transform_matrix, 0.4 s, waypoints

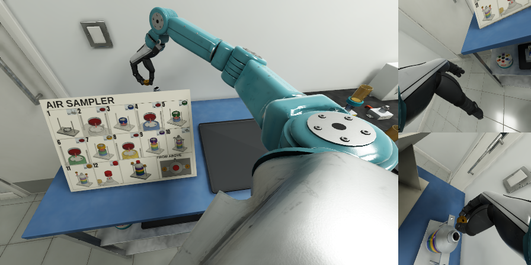R 629 -391 1064, -1 0 -100, 91 42 -1, 18, tips 16 30 124, 21 62 126, 4 63 125. L 364 196 892, -6 0 -100, -100 0 6, 96, tips 15 12 123, 21 -106 124, 4 -106 125. Base. Head -53 46. Camera 119 -64 1361, 42 -55 -72, -80 -61 0
right matrix: -0.423 0.906 -0.008 0.629 0.906 0.423 0.001 -0.391 0.004 -0.006 -1.000 1.064; gripper: 0.018; thumb: 0.016 0.030 0.124; index: 0.021 0.062 0.126; middle: 0.004 0.063 0.125
left matrix: 0.000 -0.998 -0.060 0.364 -1.000 0.000 0.002 0.196 -0.002 0.060 -0.998 0.892; gripper: 0.096; thumb: 0.015 0.012 0.123; index: 0.021 -0.106 0.124; middle: 0.004 -0.106 0.125
base: 0.000 0.000 0.000
head: -0.919 0.801

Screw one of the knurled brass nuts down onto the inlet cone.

right matrix: -0.362 0.932 -0.002 0.655 0.932 0.362 0.001 -0.373 0.002 -0.002 -1.000 1.018; gripper: 0.003; thumb: 0.018 0.046 0.119; index: 0.021 0.051 0.122; middle: 0.005 0.058 0.123
